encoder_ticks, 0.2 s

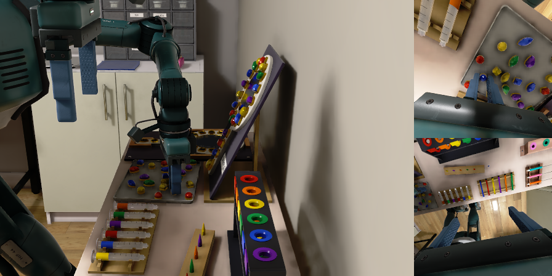R joints 134 72 -98 124 -58 110 -123, 301 -294 1122, 0 0 -100, 0 -100 0, 110. L joints 83 25 -102 105 -100 77 -86, 399 57 823, 0 -1 -100, -22 97 -1, 18. Torso joints 364. Base. Camera 458 -885 1290, 1 94 -35, 100 -1 1
3577,2866,933,3460,1384,3299,647,110,2993,2335,888,3241,911,2924,1074,18,364,0,0,2048

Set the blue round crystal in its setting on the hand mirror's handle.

3577,2866,933,3459,1384,3299,647,110,2993,2335,888,3241,911,2924,1073,0,364,0,0,2048
